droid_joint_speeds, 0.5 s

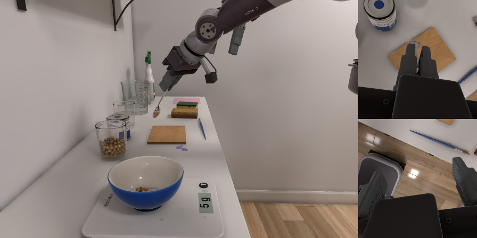R joints 11 5 36 77 13 51 -52, 504 -235 278, 22 14 -97, 56 -83 1, 94. L joints -27 54 29 31 26 24 -35, 672 -166 178, 53 -47 -71, -66 -75 0, 8. Torso joints 718. Camera 606 557 285, 4 -96 -28, -100 -4 0

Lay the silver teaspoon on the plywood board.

[0.00, 0.00, 0.00, 0.00, 0.00, 0.00, 0.00, 0.00, -0.05, 0.44, -0.29, -0.30, 0.12, 0.23, -0.23, 1.00, 0.000]
